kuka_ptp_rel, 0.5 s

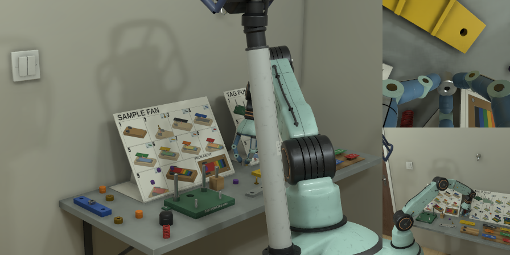R joints 40 43 71 18 68 -140, 453 -337 46, 0 23 -97, -3 97 23, 18, tips 0 -17 146, 15 9 145, -15 8 146. Torso joints 187. Base. Camera -838 1209 685, 69 -68 -25, -70 -71 0

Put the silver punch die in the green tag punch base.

PTP_REL {A1 -1.67, A2 -14.72, A3 13.70, A4 -0.17, A5 -1.52, A6 15.35}
GRIP(3.1)
